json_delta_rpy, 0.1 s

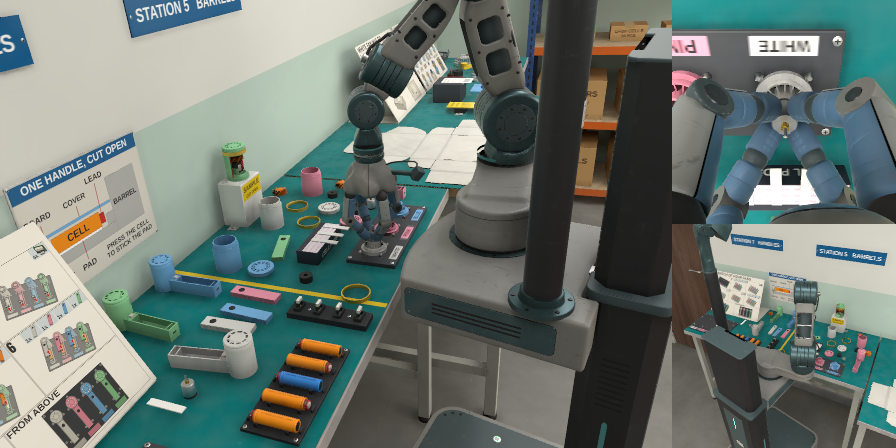R 323 -30 55, -1 0 -100, 55 83 0, 13, tips 0 -16 155, 17 0 155, 0 17 156, -16 0 156. Base. Camera -200 849 592, 51 -73 -45, -84 -54 -8

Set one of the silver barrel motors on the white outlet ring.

{"arm": {"position": {"x": 0.6, "y": -0.4, "z": -2.9}, "grip": 0.00}}
